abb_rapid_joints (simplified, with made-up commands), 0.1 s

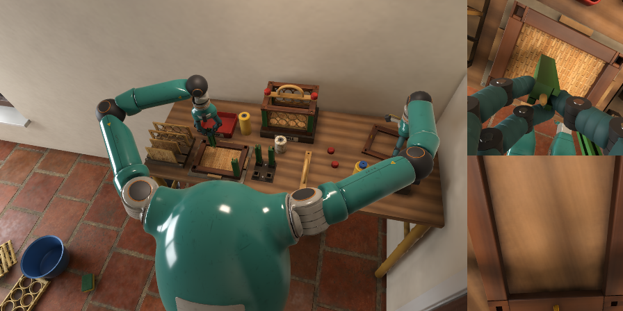R joints 79 86 -67 57 101 -80 14, 511 -604 38, -1 0 -100, 91 -41 0, 126, tips 0 -101 126, 12 102 129, -12 102 129. L joints 114 62 -70 112 -77 94 0, 445 124 178, 0 1 -100, 24 -97 -1, 3, tips 0 13 144, 12 -16 147, -12 1 144. Torso joints 414. Base. Camera -303 -187 1106, 56 18 -81, 13 -98 -13
T_ROB_R: MoveAbsJ [78.6,86.4,-67.1,57.4,100.8,-79.7,13.7], v10, fine, tool0;
T_ROB_R: g_MoveTo 126.1;
T_ROB_R: Set_thumb [0.0,-100.9,125.8];
T_ROB_R: Set_index [11.5,101.9,128.8];
T_ROB_R: Set_middle [-11.5,101.9,128.8];
T_ROB_L: MoveAbsJ [113.6,62.2,-70.3,112.0,-76.7,94.1,-0.1], v10, fine, tool0;
T_ROB_L: g_MoveTo 2.6;
T_ROB_L: Set_thumb [0.0,12.6,144.1];
T_ROB_L: Set_index [11.5,-15.8,146.7];
T_ROB_L: Set_middle [-11.5,1.4,144.3];
Set_torso [414.1];
Set_base [0.0,0.0,0.0];

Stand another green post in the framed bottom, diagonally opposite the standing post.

T_ROB_R: Set_thumb [0.0,-101.1,125.7];
T_ROB_R: Set_index [11.5,101.4,128.5];
T_ROB_R: Set_middle [-11.5,101.4,128.5];
T_ROB_L: MoveAbsJ [111.2,65.4,-70.6,107.0,-78.9,94.7,-8.9], v300, fine, tool0;
T_ROB_L: g_MoveTo 0.0;
T_ROB_L: Set_thumb [0.0,-4.5,136.2];
T_ROB_L: Set_index [11.5,5.2,137.7];
T_ROB_L: Set_middle [-11.5,7.5,141.2];
Set_base [-0.1,0.2,0.0];
